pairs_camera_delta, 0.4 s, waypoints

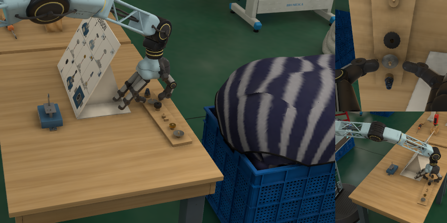R -57 -41 1873, -6 86 51, -92 16 -37, 46, tips 0 -36 158, 30 124 157, 0 33 160, -30 124 157. Camera 952, 6 -86 -51

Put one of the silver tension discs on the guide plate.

position x=+0 y=+3 z=+1 rotation rx=+0.0 ry=+0.1 rz=-0.1 grip=-4 thumb thumb_x=+0 thumb_y=+3 thumb_z=+0 index index_x=+0 index_y=+0 index_z=+0 middle middle_x=+0 middle_y=-4 middle_z=+0 ring ring_x=+0 ring_y=+0 ring_z=+0
